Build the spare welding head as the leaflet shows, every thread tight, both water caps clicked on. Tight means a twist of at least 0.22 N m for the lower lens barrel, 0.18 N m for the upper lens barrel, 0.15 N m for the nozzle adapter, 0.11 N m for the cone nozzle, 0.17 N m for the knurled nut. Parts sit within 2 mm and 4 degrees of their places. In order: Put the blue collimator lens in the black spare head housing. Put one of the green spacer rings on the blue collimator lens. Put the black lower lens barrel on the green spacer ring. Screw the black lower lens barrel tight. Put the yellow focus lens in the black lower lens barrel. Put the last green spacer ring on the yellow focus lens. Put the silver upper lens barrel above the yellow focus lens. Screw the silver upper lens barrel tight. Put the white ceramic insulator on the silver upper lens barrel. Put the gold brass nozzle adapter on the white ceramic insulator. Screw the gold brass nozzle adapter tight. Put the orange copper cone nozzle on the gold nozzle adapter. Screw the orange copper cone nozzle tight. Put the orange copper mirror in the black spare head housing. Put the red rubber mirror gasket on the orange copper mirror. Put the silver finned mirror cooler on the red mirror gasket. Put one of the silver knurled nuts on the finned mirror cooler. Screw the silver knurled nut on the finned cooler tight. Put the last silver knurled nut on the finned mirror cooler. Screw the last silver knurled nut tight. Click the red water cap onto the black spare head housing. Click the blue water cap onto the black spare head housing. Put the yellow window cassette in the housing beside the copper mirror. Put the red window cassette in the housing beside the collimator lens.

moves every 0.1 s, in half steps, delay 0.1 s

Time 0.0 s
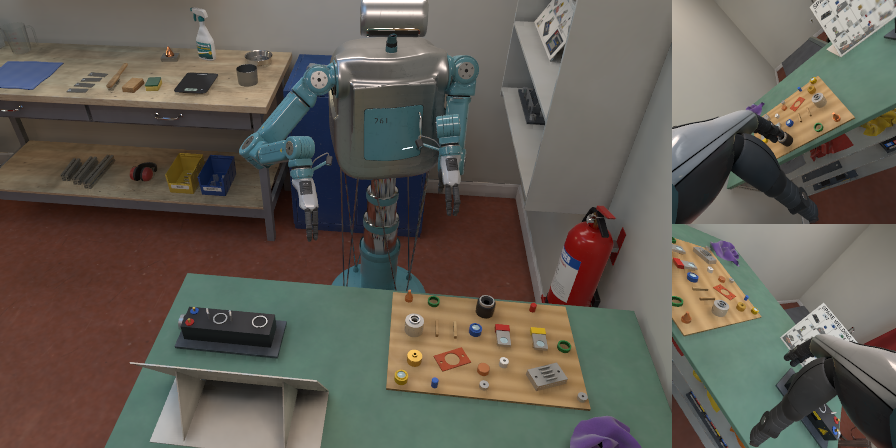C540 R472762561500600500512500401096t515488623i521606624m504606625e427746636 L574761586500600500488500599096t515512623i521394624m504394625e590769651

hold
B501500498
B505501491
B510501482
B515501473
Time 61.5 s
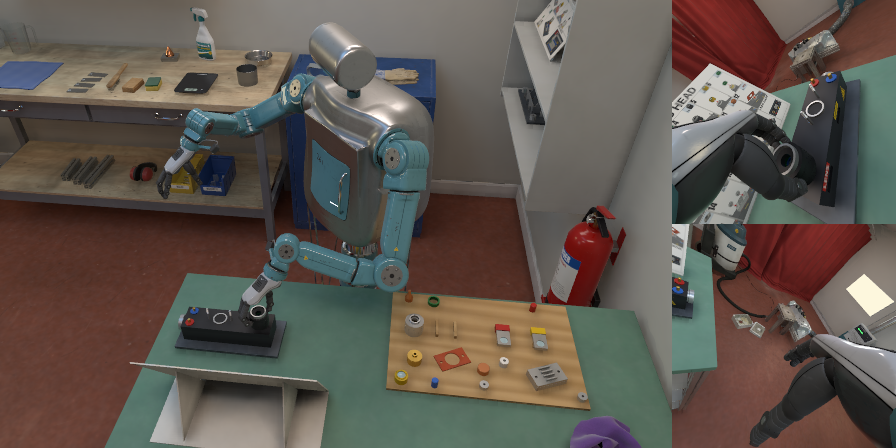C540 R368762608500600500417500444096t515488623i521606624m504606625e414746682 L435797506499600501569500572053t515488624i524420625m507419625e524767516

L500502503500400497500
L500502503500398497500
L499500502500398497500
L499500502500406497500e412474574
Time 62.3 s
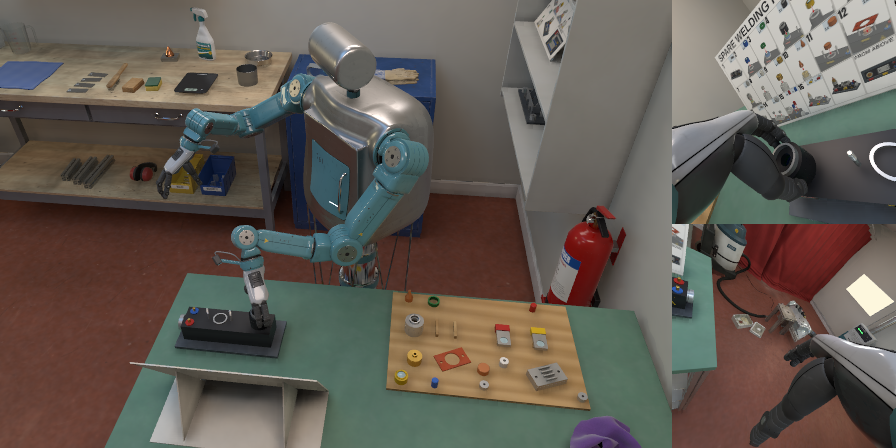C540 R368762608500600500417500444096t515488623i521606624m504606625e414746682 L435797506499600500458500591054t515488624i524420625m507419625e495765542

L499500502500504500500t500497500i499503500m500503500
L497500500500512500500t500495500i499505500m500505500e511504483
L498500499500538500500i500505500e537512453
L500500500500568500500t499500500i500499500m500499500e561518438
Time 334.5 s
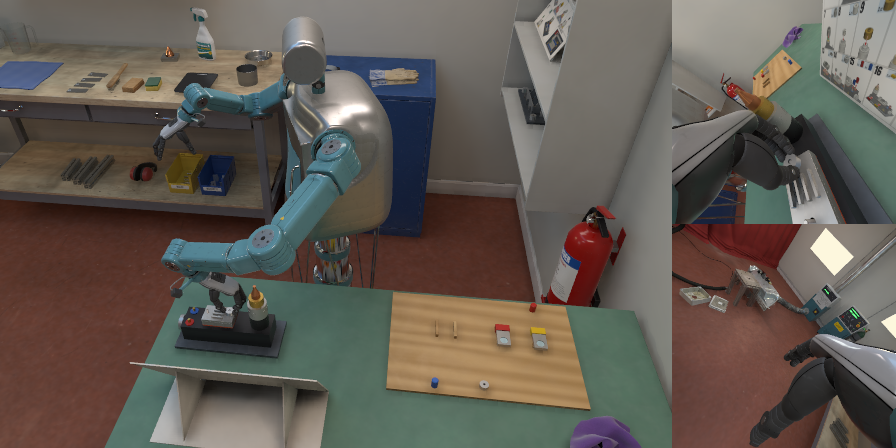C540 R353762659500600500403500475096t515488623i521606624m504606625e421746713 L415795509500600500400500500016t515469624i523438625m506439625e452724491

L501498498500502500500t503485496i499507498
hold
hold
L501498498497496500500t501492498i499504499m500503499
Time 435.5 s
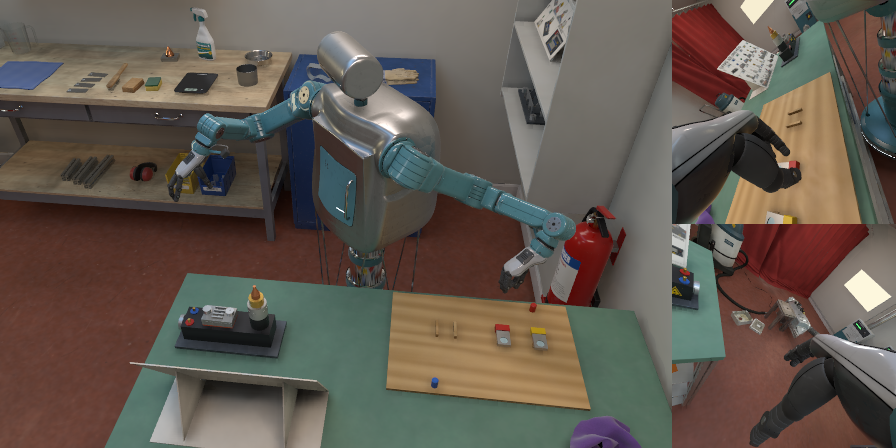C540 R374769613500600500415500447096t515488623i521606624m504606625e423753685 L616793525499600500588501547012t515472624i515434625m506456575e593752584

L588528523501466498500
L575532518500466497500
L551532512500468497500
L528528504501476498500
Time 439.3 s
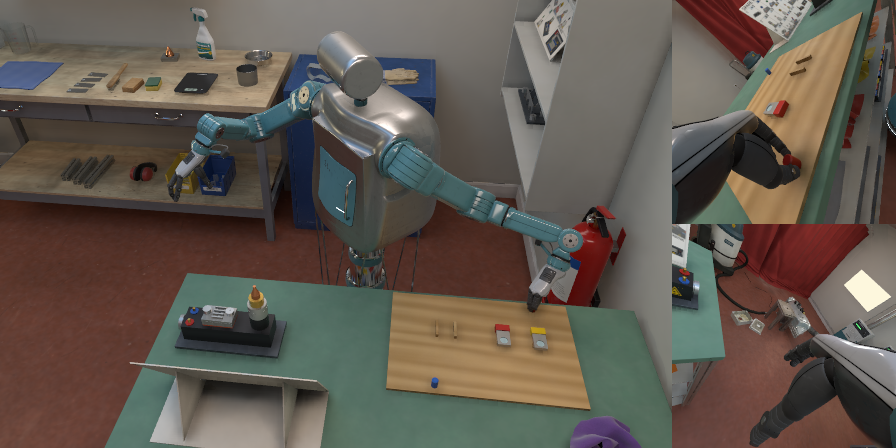C540 R374769613500600500415500447096t515488623i521606624m504606625e422753685 L636817528500600500567500574005t515468624i516439625m506456574e594757574

L487486490t504468485m500500497
L472468478500502500500m500500497
L447460461500504500500m500500497
L424462448500504500500m500500497e467528510
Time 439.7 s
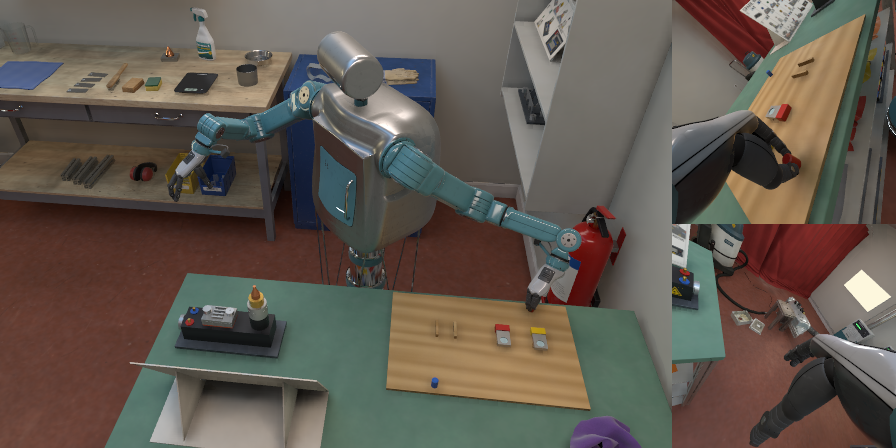C540 R374769613500600500415500447096t515488623i521606624m504606625e422753685 L633814525500600500567500574003t516465623i516440625m506456571e592758576

L412468444500504500500e452546493
L408470446499504502500m500500497e444558471
L407470448500504503500e439560458
L405472449502504501500m500500497e442552455
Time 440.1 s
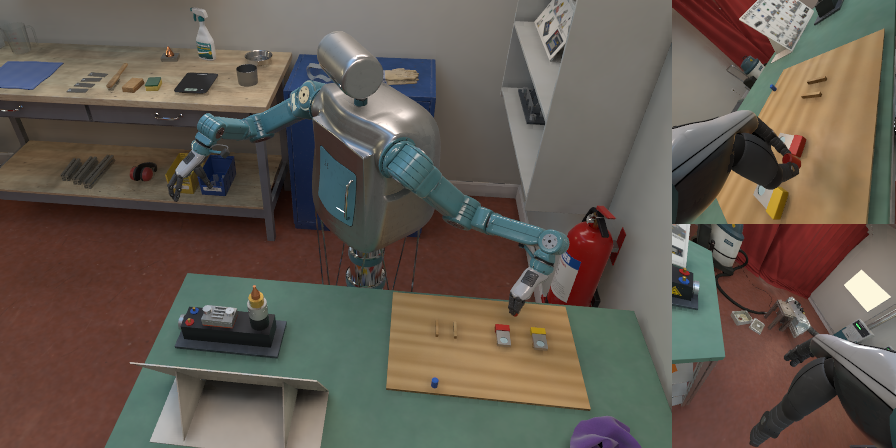C540 R374769613500600500415500447096t515488623i521606624m504606625e423753685 L616806514501600500569500572003t516465623i516440625m506456567e583767575

L404474448500504500500e447542461
L402474449499504502500m500500497e450534464
L402474454499504502500e453528466
L402476454e458522470
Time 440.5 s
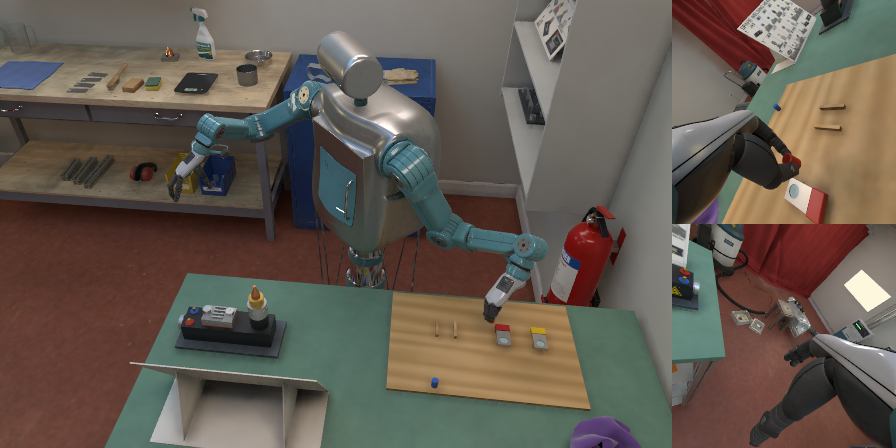C540 R374769613500600500415500447096t515488623i521606624m504606625e422753685 L595800503501600500571500570003t516465623i516440625m506456564e571776566

L400478455502504501500e469516478
L400478455e486506489
L399480457499504502500e504498501
L399482460499504502500e522492504
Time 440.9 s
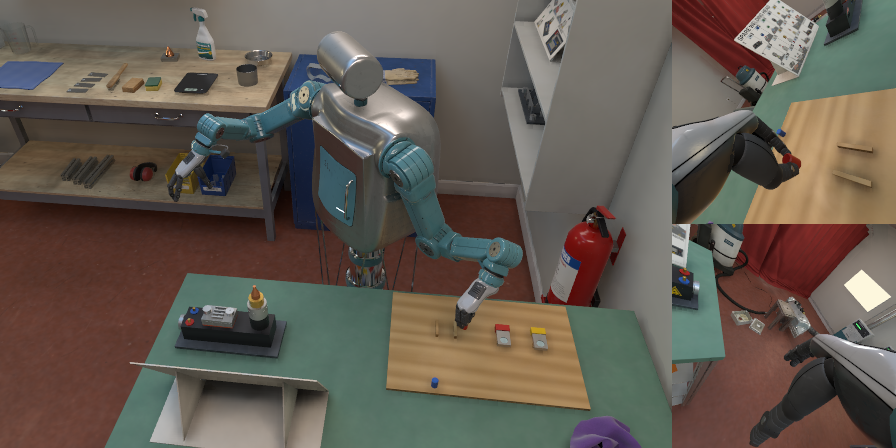C540 R374769613500600500415500447096t515488623i521606624m504606625e422753685 L574795494501600500573499568003t516465623i516440625m506456563e564780562

L397482463499506502500e532488497
L395484466e537486485
L393486468499504502500e539486472
L394486471499504502500e542484459
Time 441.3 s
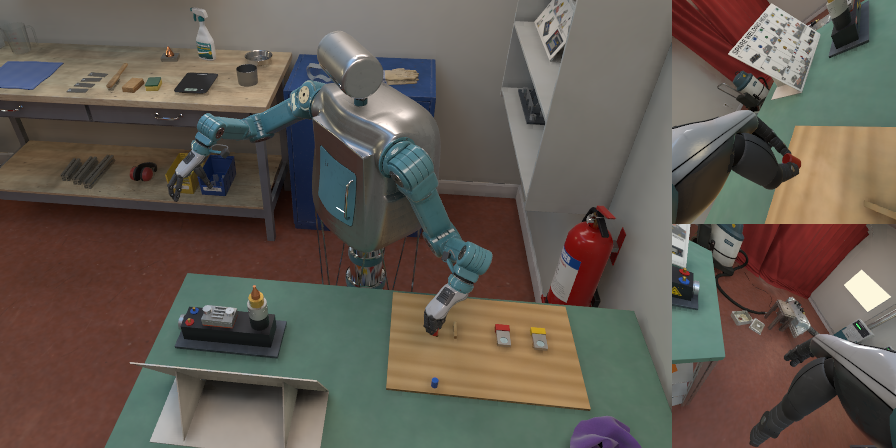C540 R374769613500600500415500447096t515488623i521606624m504606625e423753685 L552791486501600500575499566003t516465623i516440625m506456563e570778560

L393488475500504503500e535484446
L390492478500506503500e504498437
L389494480
L389494482499504502500
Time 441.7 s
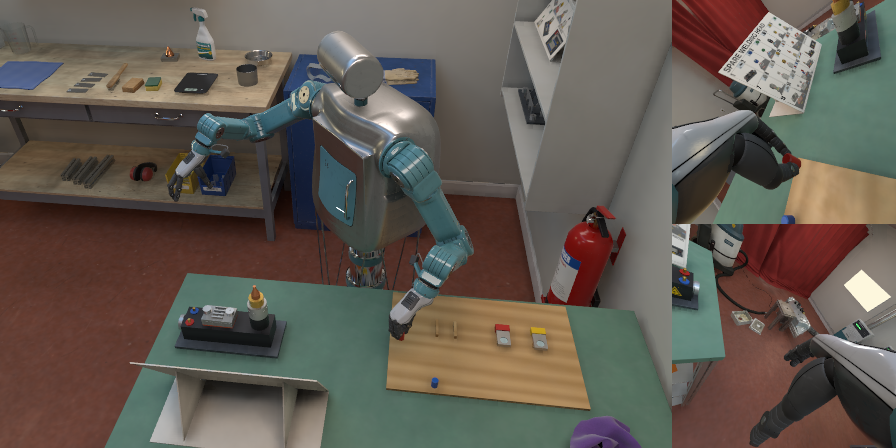C540 R374769613500600500415500447096t515488623i521606624m504606625e423753685 L528789480501600500577499564003t516465623i516440625m506456563e575775549

L389496487499504502500
L389498490499504502500
L388498494499504502500
L388498497499504502500
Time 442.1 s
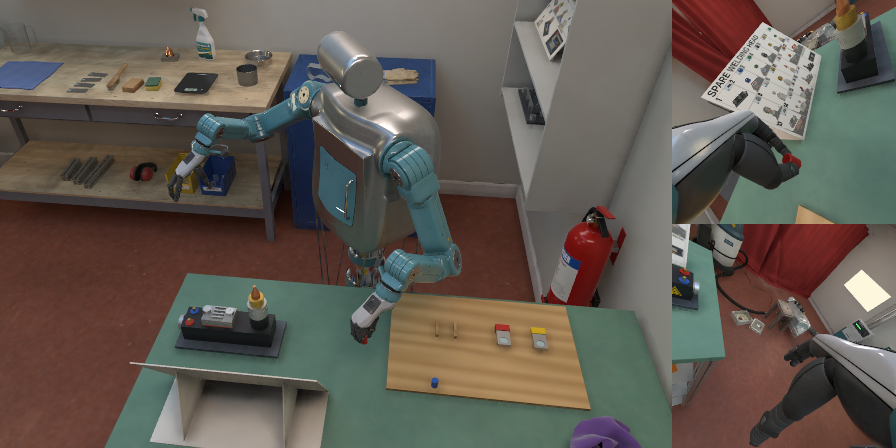C540 R374769613500600500415500447096t515488623i521606624m504606625e423753685 L505788477501600500579499561003t516465623i516440625m506456563e564778535

L389496500499506502500e420506463
L396496503
L435496502
L478498503
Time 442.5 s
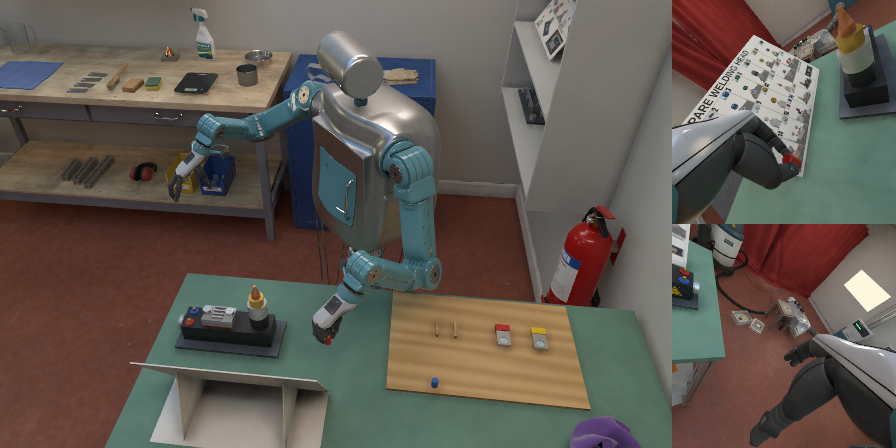C540 R374769613500600500415500447096t515488623i521606624m504606625e423753685 L481787477500600500581500559003t516465623i516440625m506456563e547779527

hold
hold
hold
hold
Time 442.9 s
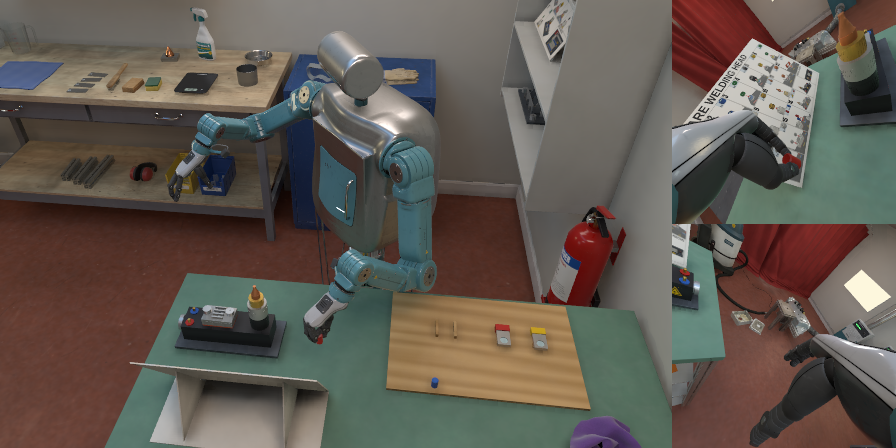C540 R374769613500600500415500447096t515488623i521606624m504606625e423753685 L478787478500600499581500559003t516465623i516440625m506456563e545779526

Le513494487
L501500498e533484470
Le548474458
Le551468454
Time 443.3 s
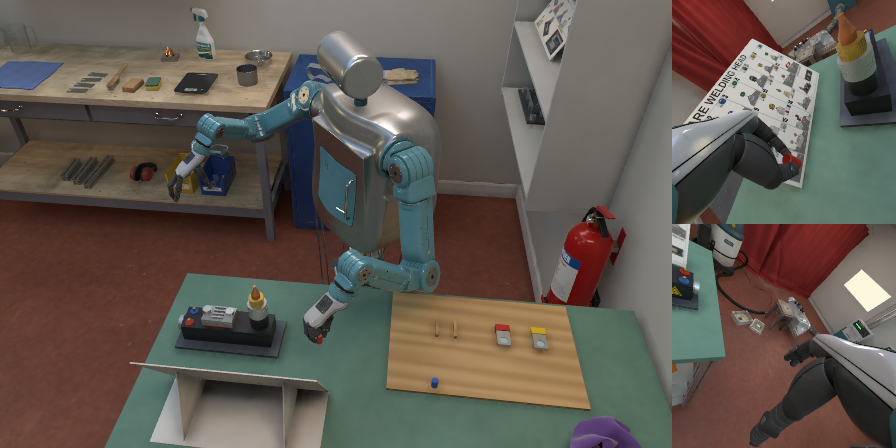C540 R374769613500600500415500447096t515488623i521606624m504606625e422753685 L478787477500600499581500559003t516465623i516440625m506456563e549778523

Le548464454
Le546462454
Le533468465
hold
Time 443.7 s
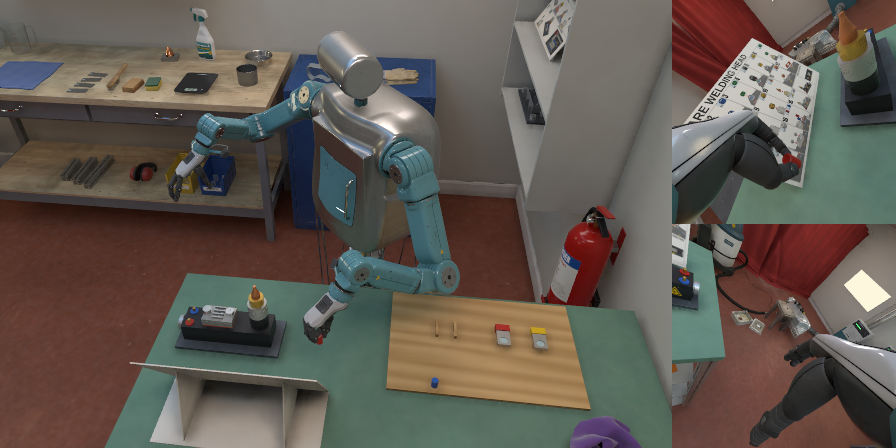C540 R374769613500600500415500447096t515488623i521606624m504606625e423753685 L478787477500600499581500559003t516465623i516440625m506456563e559771514

hold
L494500501
L473500502500502500500
L448500505
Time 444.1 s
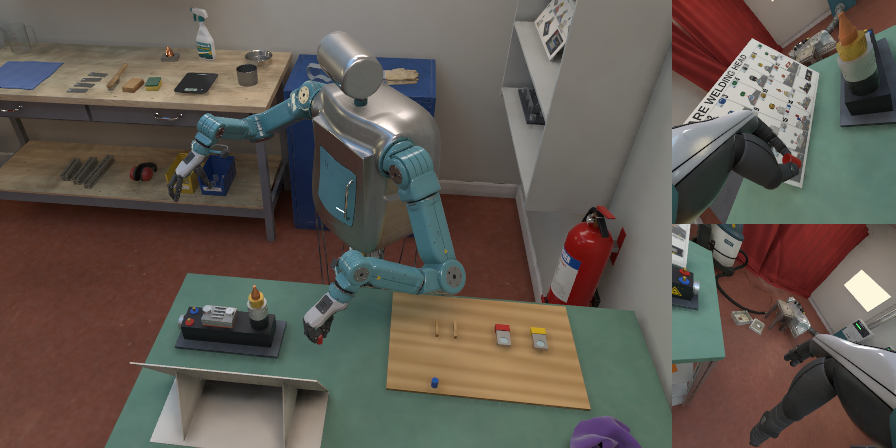C540 R374769613500600500415500447096t515488623i521606624m504606625e422753685 L478787477500600499581500559003t516465623i516440625m506456563e561769511

L420500509500504500500
L401500509
L393500511500504500500
L395500512
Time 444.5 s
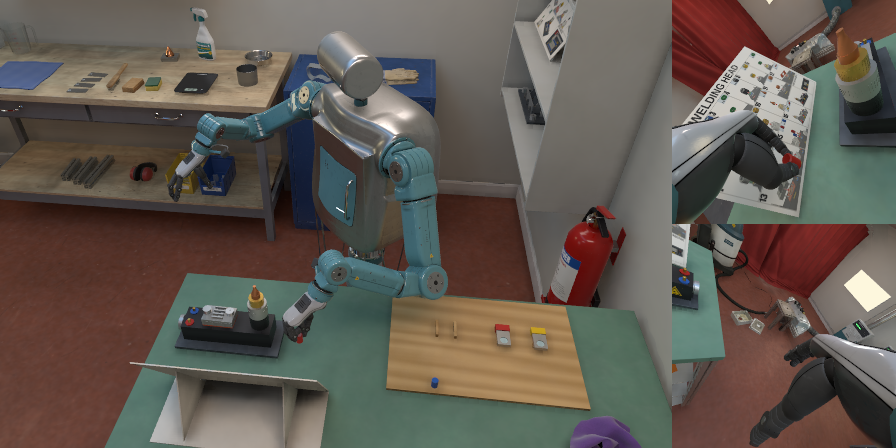C540 R374769613500600500415500447096t515488623i521606624m504606625e422753685 L463787479500600500582500557003t516465623i516440625m506456563e546770508

L396500513499504502500
L395500515
L394500519500504503500
L394500522
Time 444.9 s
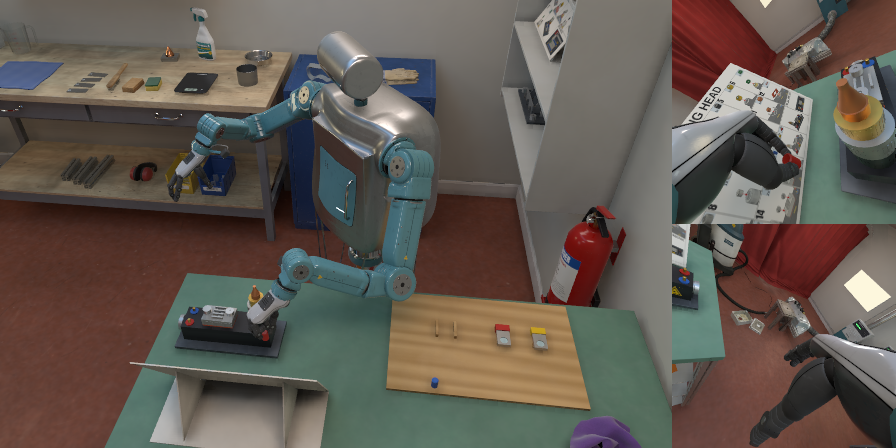C540 R374769613500600500415500447096t515488623i521606624m504606625e422753685 L440787482501600500584500555003t516465623i516440625m506456563e525769508

L396500526500504500500
L398500530500504500500
L399500538499504502500e421462520
L402500545499504502500e429452506
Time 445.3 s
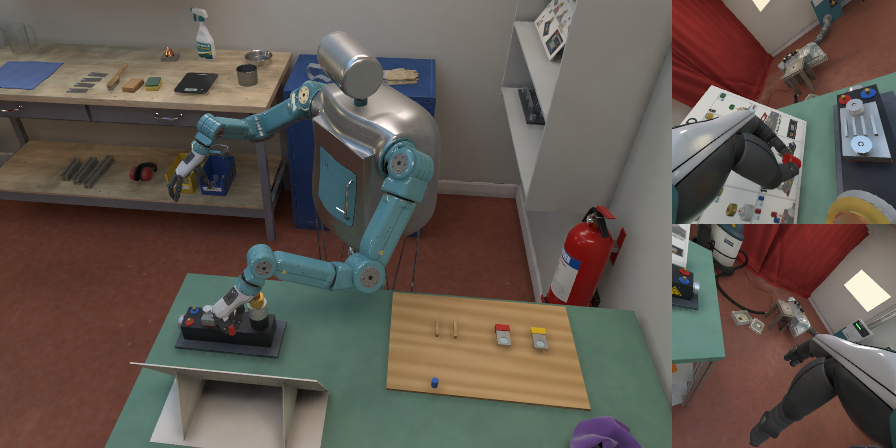C540 R374769613500600500415500447096t515488623i521606624m504606625e422753685 L418787487501600500585499552003t516465623i516440625m506456563e506763512

L407500552499504502500e433450508
L413504556500504503500e432456528
L415510561500504503500
L421518560500504503500
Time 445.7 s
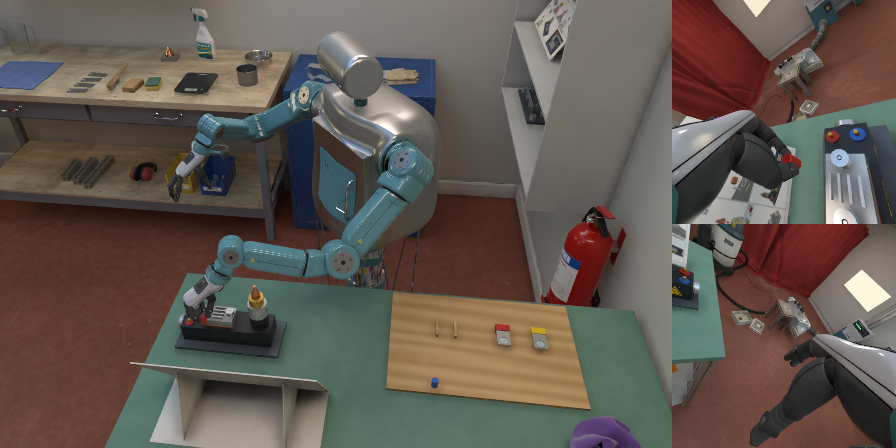C540 R374769613500600500415500447096t515488623i521606624m504606625e422753685 L398787497501600499587499550003t516465623i516440625m506456563e490753515

L444528545502504501500
L468532525502504501500e475478519
L487524510e490490503
hold
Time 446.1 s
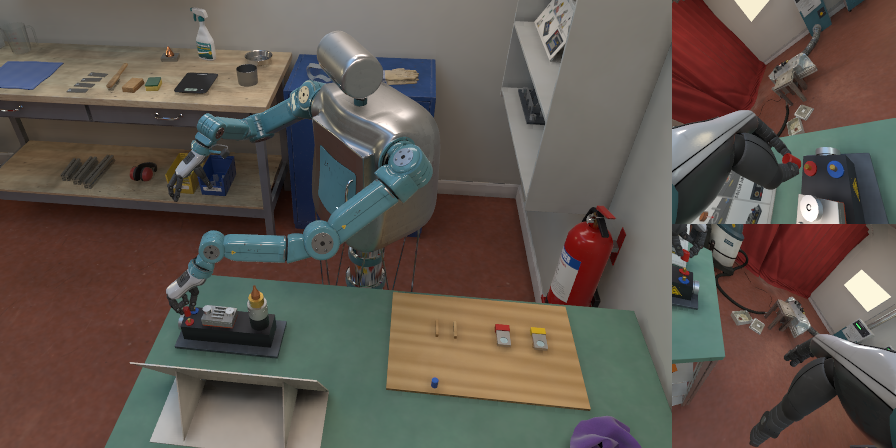C540 R374769613500600500415500447096t515488623i521606624m504606625e423753685 L386792507501600500588499547003t516465623i516440625m506456563e480745524

hold
hold
hold
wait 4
L502512501499500502500
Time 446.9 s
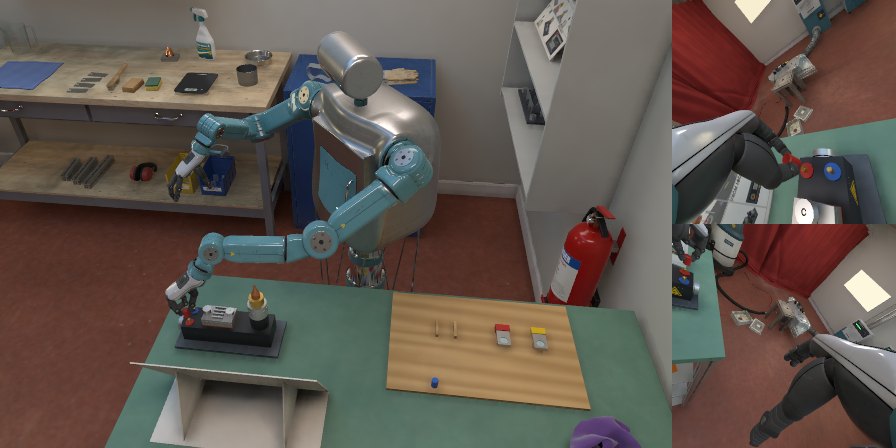C540 R374769613500600500415500447096t515488623i521606624m504606625e422753685 L385793507500600500588500547003t516465623i516440625m506456563e479745524

L505522504498500503500
L505522504
L502514501e504502495
L500512500e502496494
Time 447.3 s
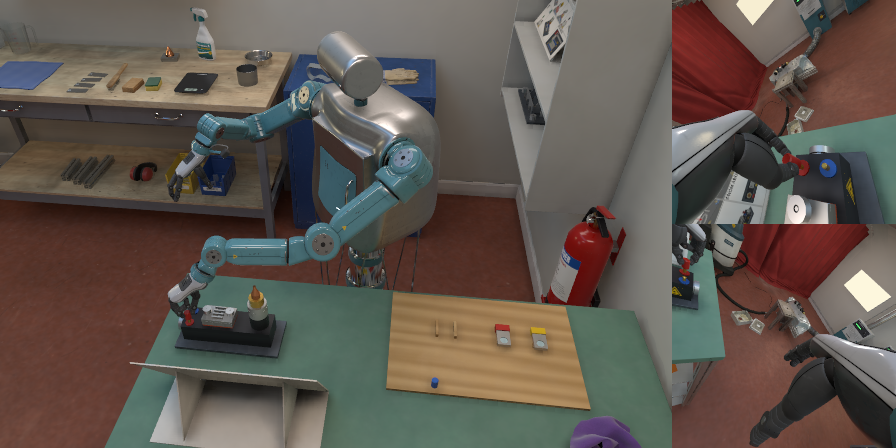C540 R374769613500600500415500447096t515488623i521606624m504606625e422753685 L386797508499600499588502547003t516465623i516440625m506456563e481747524

L500510497e501496496
Le501498498
L500502500
hold
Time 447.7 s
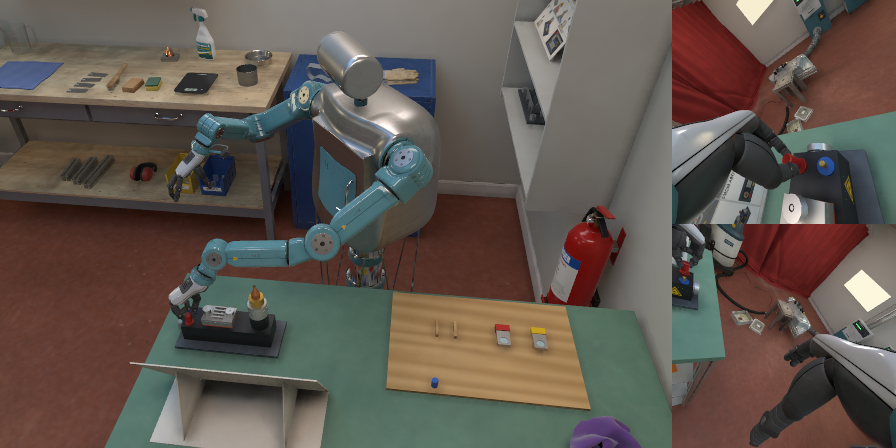C540 R374769613500600500415500447096t515488623i521606624m504606625e422753685 L386799507499600499588502547003t516465623i516440625m506456563e481746523

Lt505470486i506531484m500499500
hold
L500506500
L500514500
